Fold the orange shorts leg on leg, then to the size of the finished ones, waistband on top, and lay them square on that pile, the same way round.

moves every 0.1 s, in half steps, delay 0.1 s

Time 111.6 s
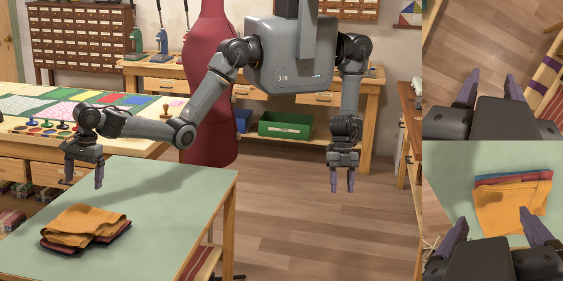C520 R405661594488599493595510471094e475642652 L608678615500594466400500498044e635661711

R549494538495500505500
R549500538495500505500
R549502538493500506500
R547500539493500506500
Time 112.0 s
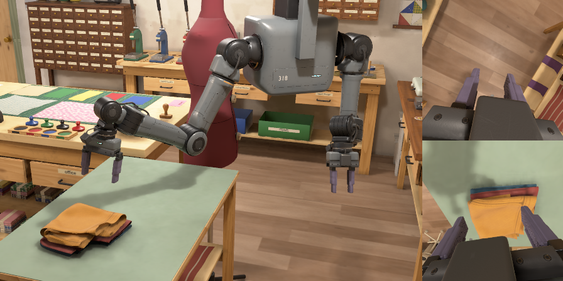C520 R416660603483598488595513471094e485651661 L608678615500594466400500498044e635661711

R547500537495500505500
R544500533495500505500
R542500532495498503500
R537500529497498503500
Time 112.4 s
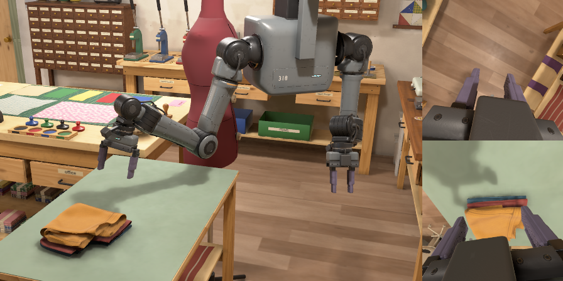C520 R426660611479596484594516470094e494656670 L608678615501594466400500498044e635661711

R532502526497500503500
R527500521497500503500
R522500518497500503500
R515500513
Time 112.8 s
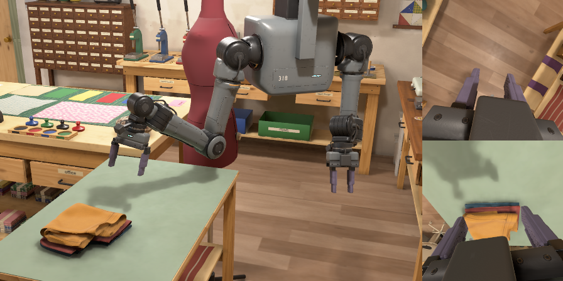C520 R432660616476595481594517470094e501659676 L608678615501594466400500498044e635661711

R510500508
hold
hold
hold
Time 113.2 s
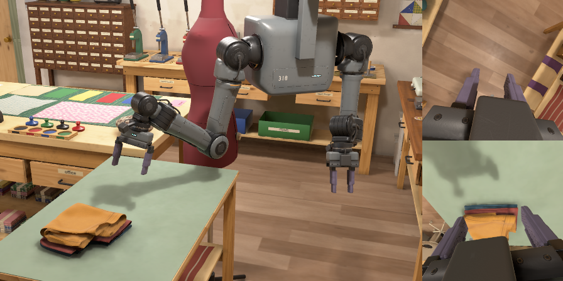C520 R434660617476595481594517470094e502659677 L608678615500594466400500498044e635661711

hold
hold
hold
hold
